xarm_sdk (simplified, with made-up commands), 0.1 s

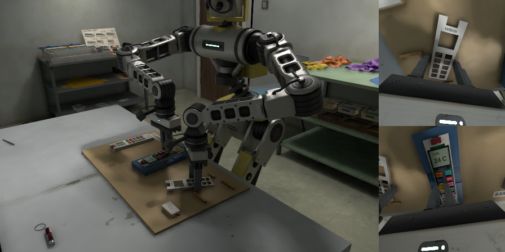R 374 57 778, 0 0 -100, 4 -100 0, 13. L 393 235 740, 5 1 -100, -44 -90 -3, 60. Base. Camera 895 872 1250, -56 -74 -38, -79 61 -2
right.set_servo_cartesian([373.9, 56.9, 778.4, 179.8, -0.2, 2.4])
right.set_gripper_position(99)
left.set_servo_cartesian([393.3, 234.7, 740.4, -178.5, -2.2, -26.2])
left.set_gripper_position(467)
base.move(0.0, 0.0, 0.0)

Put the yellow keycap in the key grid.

right.set_servo_cartesian([373.9, 57.0, 776.4, 179.8, -0.2, 2.4])
right.set_gripper_position(73)
left.set_servo_cartesian([393.3, 234.7, 740.7, -178.5, -2.2, -26.2])
base.move(-0.1, 0.0, 0.0)
